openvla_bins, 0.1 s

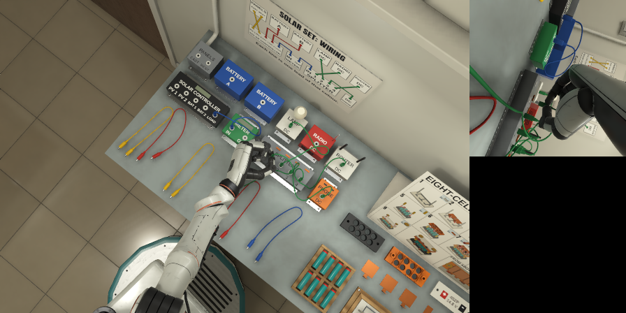R 130 -5 1342, 91 -15 38, -22 -96 15, 0, tips 25 53 155, 26 77 157, 9 64 89, -14 61 79, -31 59 72. Base. Camera 1404, 1 -16 -99

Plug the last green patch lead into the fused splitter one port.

128 129 130 128 128 128 0 128 128 128 128 128 128 128 128 128 128 128 128 128 128 128 128 128 128
